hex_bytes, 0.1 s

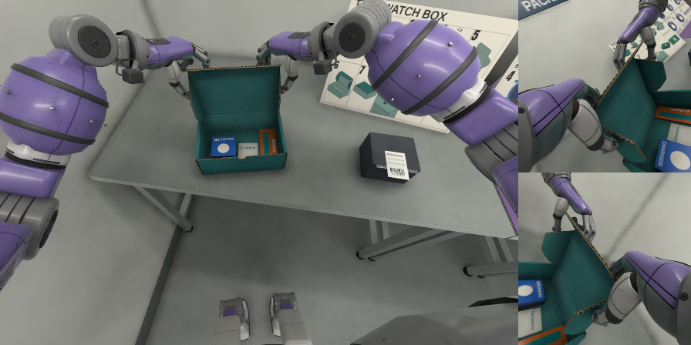R 32 338 458, -25 95 16, -72 -30 63, 56, tips 14 12 124, 21 82 125, 4 83 125, -12 83 121. L -148 338 442, 23 95 19, -60 29 -74, 57, tips 15 -11 125, 24 -82 126, 6 -82 125, -10 -40 66. Base. Head -6 60. Camera 1389, 0 87 50, 100 0 0

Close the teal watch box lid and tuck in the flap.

8187EC8057D38007FB6F980080080080080080080080080080080080081B81F7F98337E37FE704800800800800800800800800800800800800800800800800800
